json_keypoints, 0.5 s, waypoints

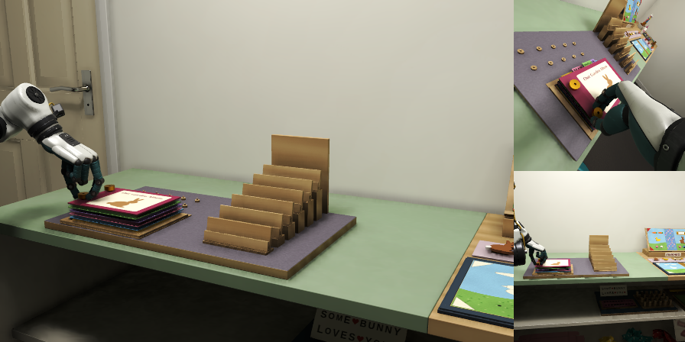R 295 -355 78, 1 1 -100, 6 -100 -1, 16, tips 16 32 124, 24 61 125, 7 64 125, -10 43 56, -22 42 51. Base. Camera -793 -989 400, 95 21 -23, 21 -98 -1
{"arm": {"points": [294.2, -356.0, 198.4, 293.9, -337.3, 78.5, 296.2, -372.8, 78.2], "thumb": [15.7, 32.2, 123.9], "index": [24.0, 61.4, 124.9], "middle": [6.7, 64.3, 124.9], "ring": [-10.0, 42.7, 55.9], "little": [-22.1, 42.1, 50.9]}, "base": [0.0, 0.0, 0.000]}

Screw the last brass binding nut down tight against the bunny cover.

{"arm": {"points": [295.2, -357.4, 198.7, 299.3, -348.1, 78.6, 291.1, -367.1, 78.7], "thumb": [16.3, 40.5, 121.3], "index": [22.6, 55.1, 123.1], "middle": [6.0, 57.8, 122.3], "ring": [-10.5, 42.2, 56.4], "little": [-21.7, 42.2, 51.0]}, "base": [-0.1, 0.0, 0.000]}
